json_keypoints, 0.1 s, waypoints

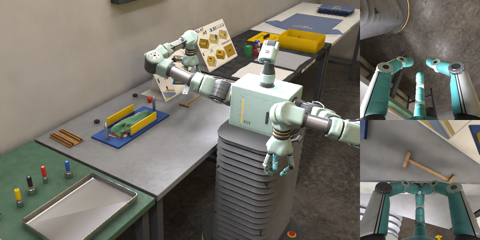R -152 -523 966, 0 0 -100, -100 4 0, 3, tips 0 -10 131, 8 5 131, -8 4 131. L 405 220 971, 0 0 -100, 0 100 0, 31, tips 0 23 147, 20 -12 147, -21 -12 146. Base. Camera 1580 599 1822, -73 -50 -48, -57 82 0
{"right": {"points": [-151.3, -522.9, 1086.1, -140.3, -523.6, 966.0, -163.1, -522.6, 966.1], "thumb": [0.0, -10.3, 131.2], "index": [7.6, 4.7, 131.3], "middle": [-7.9, 4.4, 131.2]}, "left": {"points": [405.2, 219.7, 1090.8, 405.0, 245.8, 970.9, 405.3, 194.7, 970.7], "thumb": [0.0, 23.2, 146.5], "index": [20.4, -11.7, 146.6], "middle": [-20.8, -11.8, 146.4]}, "base": [0.0, 0.0, 0.000]}

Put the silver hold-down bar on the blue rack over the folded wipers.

{"right": {"points": [-135.4, -518.4, 1083.8, -125.3, -517.5, 963.8, -145.2, -519.3, 963.8], "thumb": [0.0, 1.0, 123.0], "index": [-7.1, -4.4, 118.1], "middle": [6.6, -4.5, 118.0]}, "left": {"points": [405.5, 220.2, 1091.3, 405.3, 246.4, 971.4, 405.6, 194.7, 971.2], "index": [20.4, -11.6, 146.6], "middle": [-20.7, -12.5, 146.8]}, "base": [0.2, 0.0, 0.000]}
